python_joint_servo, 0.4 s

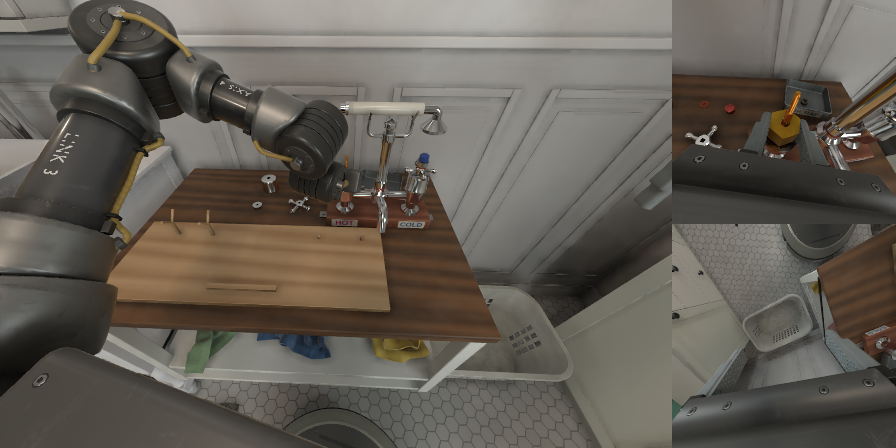R joints -27 146 43 97 -83 48 134, 472 -360 271, 0 0 -100, 0 100 0, 110. L joints 116 19 -112 120 -74 -43 9, 622 138 130, 85 -4 -53, -5 -100 0, 36. Torso joints 579. Base. Head 16 44. Camera 129 23 459, 69 20 -70, 27 -96 0
right.servo_j([-0.467, 2.556, 0.757, 1.688, -1.452, 0.833, 2.347])
right.gripper.move(0.110)
left.servo_j([2.028, 0.336, -1.958, 2.098, -1.292, -0.748, 0.151])
left.gripper.move(0.036)
torso.move(0.579)
base.move(0.000, 0.000, 0.000)
head.move(0.279, 0.771)

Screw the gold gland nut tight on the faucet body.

right.servo_j([-0.469, 2.555, 0.754, 1.683, -1.452, 0.833, 2.341])
left.servo_j([1.924, 0.637, -1.864, 2.113, -0.817, -0.668, -0.640])
left.gripper.move(0.021)
